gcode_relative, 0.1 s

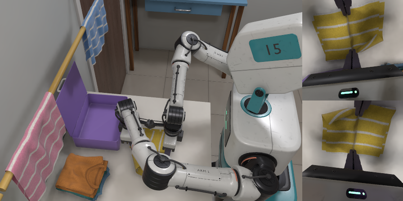R 353 43 16, 7 0 -100, 1 -100 0, 2. L 497 44 16, -7 0 -100, -1 100 0, 2. Base. Camera 291 681 1054, 14 -66 -74, -98 -20 0

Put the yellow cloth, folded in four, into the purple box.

T1 G91 G1 X0.0 Y0.0 Z0.0 A0.0 B0.0 C0.0 S14.0
T2 G91 G1 X0.0 Y0.0 Z0.0 A0.0 B0.0 C0.0 S13.8
